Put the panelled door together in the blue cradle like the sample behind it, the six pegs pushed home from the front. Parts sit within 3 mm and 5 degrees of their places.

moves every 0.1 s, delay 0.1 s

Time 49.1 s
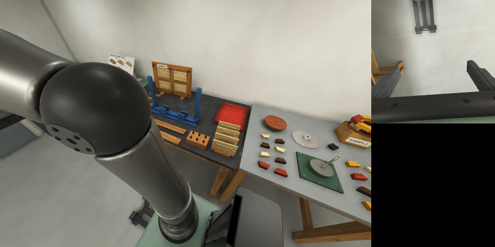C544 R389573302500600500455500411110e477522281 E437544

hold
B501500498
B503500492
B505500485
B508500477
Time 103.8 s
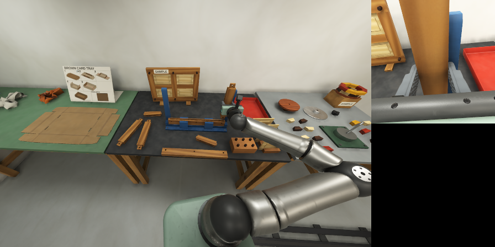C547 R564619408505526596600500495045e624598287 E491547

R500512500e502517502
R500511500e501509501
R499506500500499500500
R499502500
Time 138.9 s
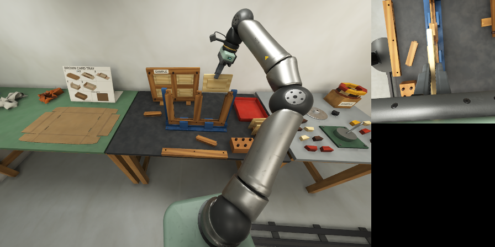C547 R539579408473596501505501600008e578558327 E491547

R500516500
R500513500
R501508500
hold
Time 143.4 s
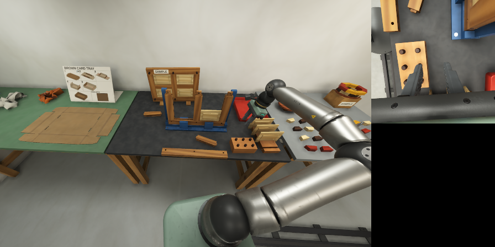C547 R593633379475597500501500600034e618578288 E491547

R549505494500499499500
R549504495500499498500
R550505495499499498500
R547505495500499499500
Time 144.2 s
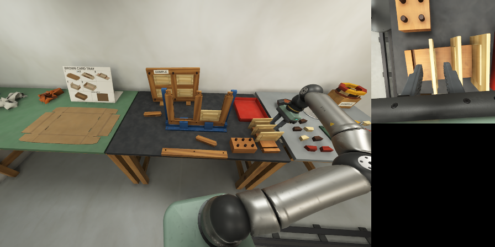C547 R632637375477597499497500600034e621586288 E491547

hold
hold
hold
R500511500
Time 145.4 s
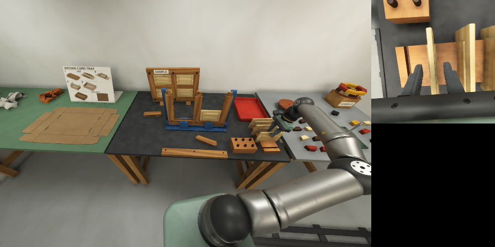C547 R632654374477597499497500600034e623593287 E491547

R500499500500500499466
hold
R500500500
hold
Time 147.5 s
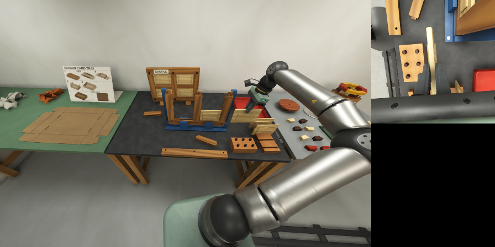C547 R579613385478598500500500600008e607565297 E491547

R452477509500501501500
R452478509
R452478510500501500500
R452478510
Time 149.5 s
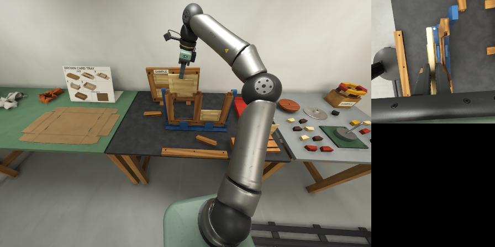C547 R494574401479598500505501600008e554550331 E491547

hold
R501500512
R502502524
R501510523
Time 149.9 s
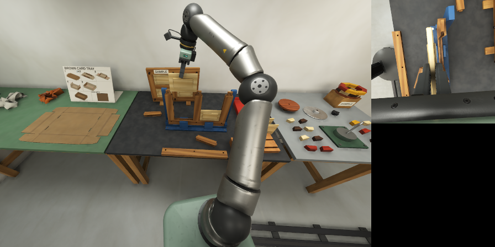C547 R494575406478598500505501600008e550553335 E491547

R501516514501501500500
R501517506
R501518502
R500516500
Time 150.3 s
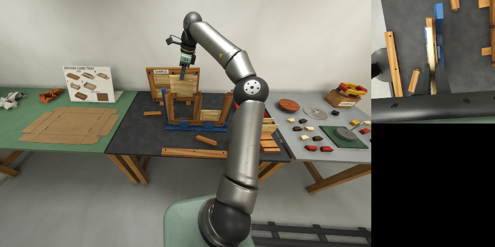C547 R494582410478598501506500600008e552555337 E491547

R500513499
R500507500
R500502500
hold
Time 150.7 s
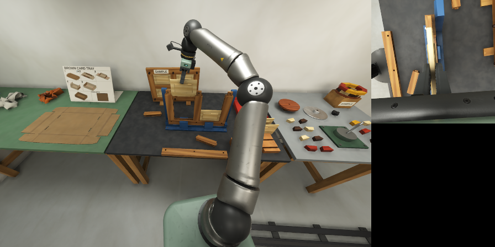C547 R494586410478598501506500600008e554556337 E491547

hold
R500515500
R500532500
R501540500
R500540500
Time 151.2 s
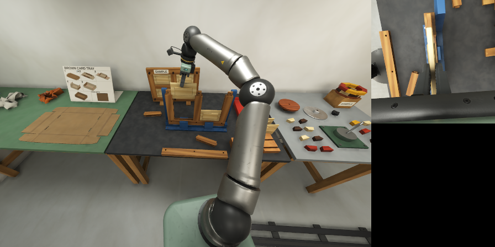C547 R494595410478598501506500600008e559559337 E491547

R500540500
R500541500
R501541500
R500541500
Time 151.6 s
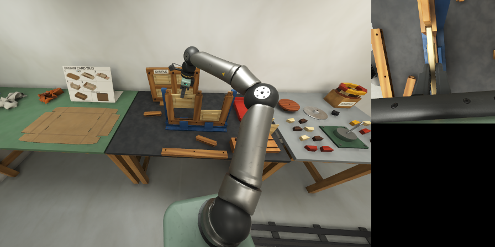C547 R494614410478598501505500600008e564564339 E491547

R500540500
R500537499
R501529500
R500521500
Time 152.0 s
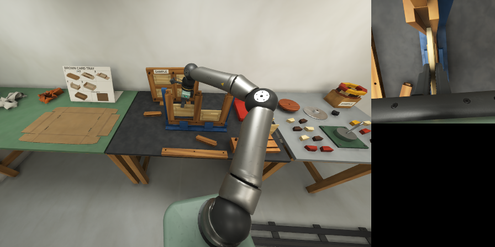C547 R494631410478598501505500600008e567569342 E491547

R500517500
R500514500
R500508500
hold
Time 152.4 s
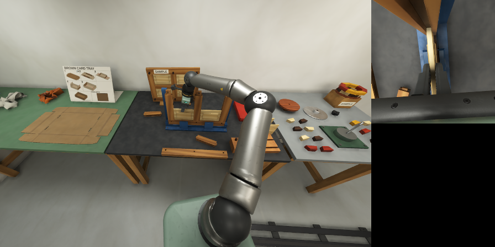C547 R494638410478598501506500600008e567572343 E491547

hold
R500501500499500500514
hold
hold
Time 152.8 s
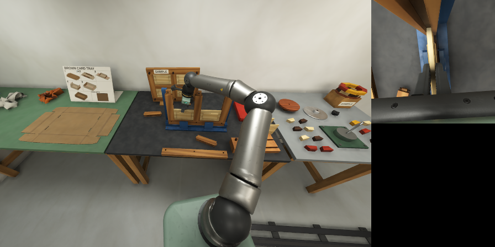C547 R494639410478598501505501600022e567572343 E491547

hold
R500497500
R500486499
R500476495
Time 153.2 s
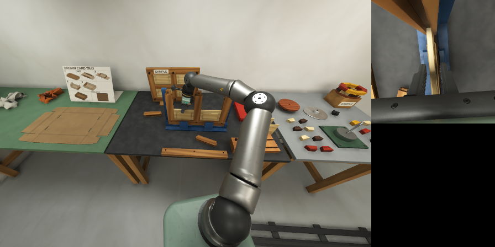C547 R494638410478598500505501600022e567572343 E491547

R499478478
R499487460
R501493452e521480474
R505499453500502499532e520482474
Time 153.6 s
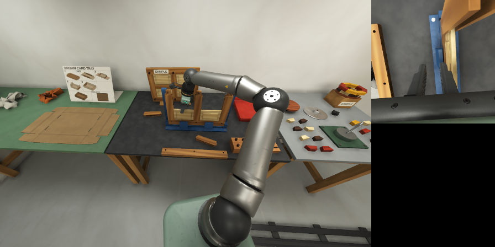C547 R494629398478598501506500600022e571564336 E491547

R520511465499506497500
R535521477498509495500
R542526485498511494500
R543527486498511494500
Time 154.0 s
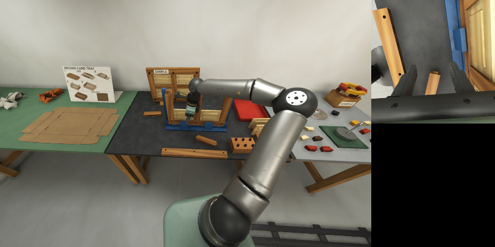C547 R507637383485599502518501598054e581557323 E491547

R543527486498511494500
R543527487498512493500
R538524488498511493500
R534521490499509495500
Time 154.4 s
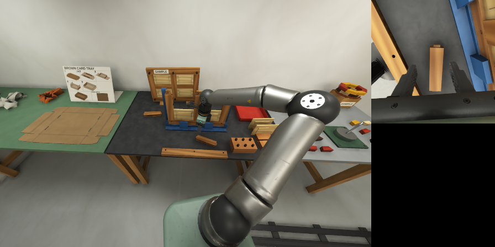C547 R526649377495600501535501594054e586554316 E491547

R527516492499507496500
R519511494499505497500
R509506498
R503502499
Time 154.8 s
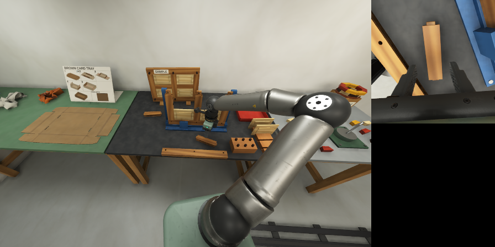C547 R535654375499600500543500590054e587554314 E491547

hold
hold
R499512501500500499500
R499525501
R499530500
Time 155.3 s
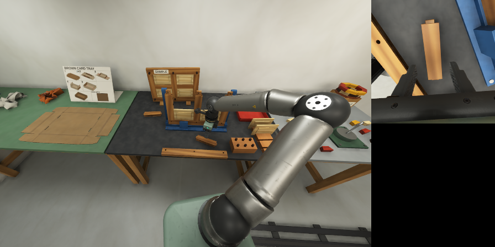C547 R535656375500600500542500591054e587555315 E491547

R500529499
R500526500
R500521500
R500511500
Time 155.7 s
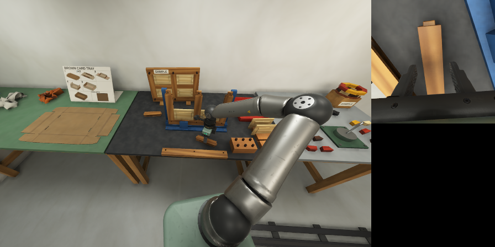C547 R535670375500600500543500591054e587561322 E491547

hold
R500500500
R500500500500500500460
R500500500500500500460
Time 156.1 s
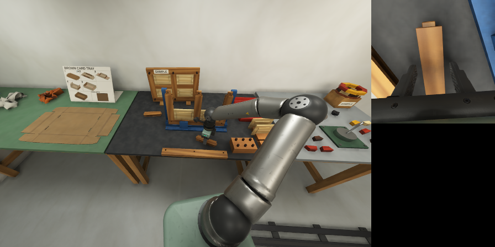C547 R534672375500600500542500591049e587561322 E491547

R500500500500500500460
R500500500500500500490
R500500500500500500490
R500500500500500500490
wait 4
R500487500e502496494
R500472501501500499500e501488487
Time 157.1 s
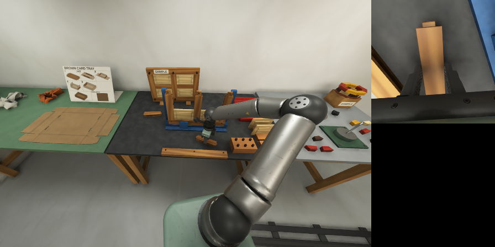C547 R534671374500600500542500591035e587561322 E491547

R501461504505499498500
R501456508510498498500
R502455510514497497500
R502458512516497496500
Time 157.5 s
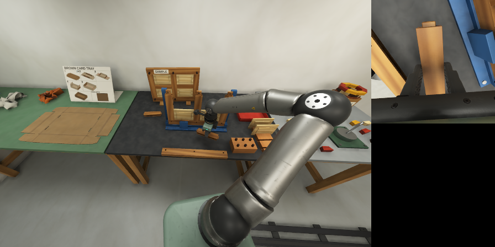C547 R535654377503599511540489591035e586552314 E491547

R501460513517497495500
R502462513517496495500
R502465512517496496500
R502468511518497496500e482479471
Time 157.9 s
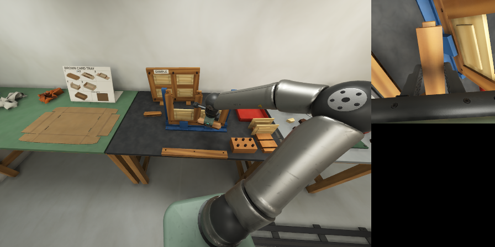C547 R536634383509591540533460585035e576536296 E491547

R501471510518497496500e479480472
R501473510517497496500
R501475509517496495500
R501477508518496495500e468484477
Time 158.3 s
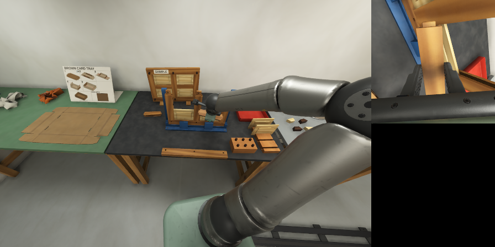C547 R536622388512577563525436573035e565527284 E491547

R501478507517497496500e479490482
R501479507517497496500e501499489
R501479507517496495500e522507496
R501478507518496495500e532511501
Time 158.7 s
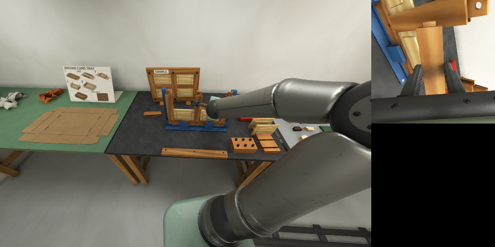C547 R537612391512557581516418555035e564526278 E491547

R501478507518497496500
R500478506518497496500
R499478506518496496500
R499478506518496496500
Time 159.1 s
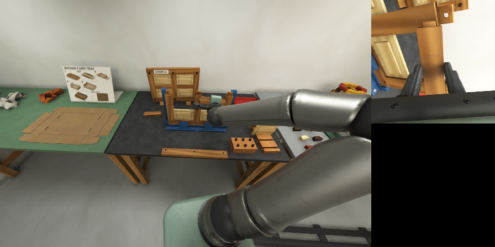C547 R537603394511531594509405531035e577532280 E491547

R500478505518496495500
R500479504517497495500
R500483503514497496500
R500487503510498498500
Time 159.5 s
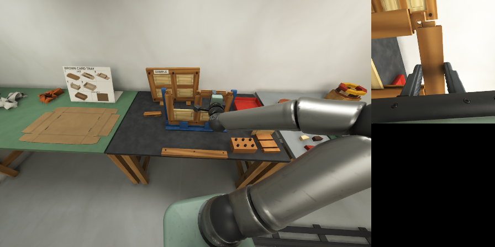C547 R537594395507507600501400507035e584537284 E491547

R500491502507499499500
R499495501504499499500
R500498501
hold
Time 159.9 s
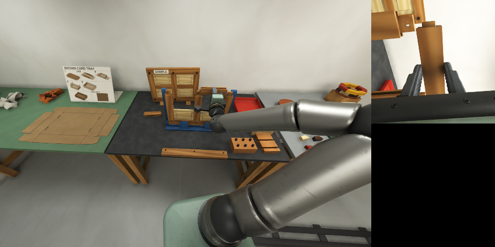C547 R536591396505500600500400500035e586539286 E491547

hold
hold
R506500513500500497500
R512502525500500495500
R512506524500500496500
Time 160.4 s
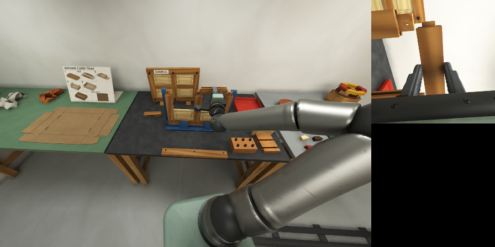C547 R538591400505499600497400500035e586540289 E491547

R508510516500500497500
R504514508
R502516503
R501515500
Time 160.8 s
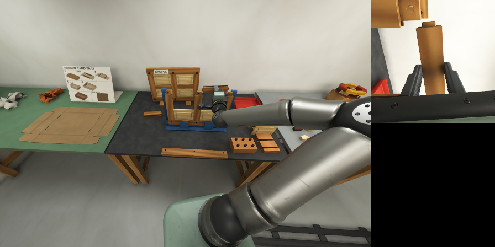C547 R541595406505499600493400500035e588543293 E491547

R501513499
R499508500
R498502500
R498503500500500502500
